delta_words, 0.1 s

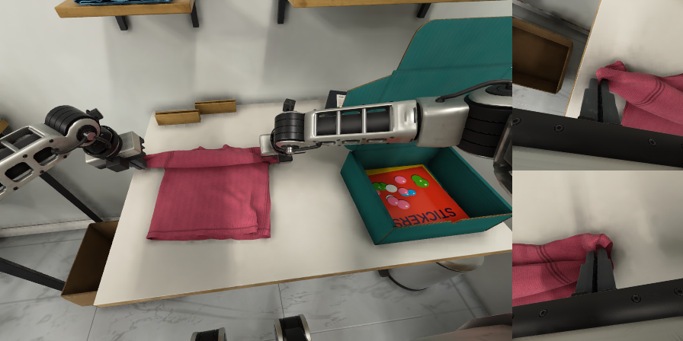R 65 445 441, 0 83 55, 99 -5 9, 3. L -313 444 393, 7 92 38, 96 -17 23, 3. Base. Head -8 50. Camera 1248, 0 77 64, 100 0 0

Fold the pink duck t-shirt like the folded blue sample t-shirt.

R left 1 away 8 tipaway 2 close 3 L left 1 away 9 tipaway 1 close 3 B500500500
